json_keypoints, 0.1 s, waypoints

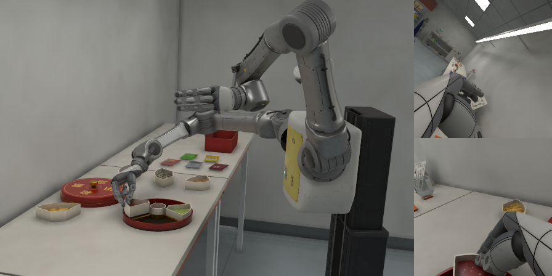R 672 -84 61, -16 64 -75, 98 21 -3, 0, tips 18 46 134, 18 57 135, 7 48 68, -11 47 60. L 490 224 478, 99 -2 -13, -4 -99 -14, 104, tips 9 10 133, 25 -112 135, 6 -113 135, -11 -113 131. Base. Camera 487 1536 670, -5 -97 -22, -100 4 4
{"right": {"points": [691.4, -160.7, 151.1, 662.1, -86.1, 61.2, 681.7, -81.9, 60.6], "thumb": [17.8, 45.9, 133.8], "index": [18.0, 57.4, 135.1], "middle": [7.0, 48.4, 68.2], "ring": [-10.8, 47.1, 60.3]}, "left": {"points": [371.2, 227.2, 494.0, 487.5, 163.2, 469.6, 492.7, 285.5, 487.2], "thumb": [8.8, 9.9, 133.1], "index": [24.9, -112.5, 134.8], "middle": [6.5, -112.6, 135.3], "ring": [-11.4, -113.2, 131.3]}, "base": [0.0, 0.0, 0.000]}

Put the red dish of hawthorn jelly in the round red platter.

{"right": {"points": [691.7, -160.5, 133.1, 662.2, -86.2, 43.1, 681.8, -82.0, 42.3], "thumb": [23.5, 87.6, 108.5], "index": [27.0, 16.4, 107.1], "middle": [6.9, 48.3, 68.0]}, "left": {"points": [370.5, 226.4, 494.2, 486.9, 162.4, 470.0, 492.0, 284.8, 487.6]}, "base": [0.1, -0.2, 0.000]}
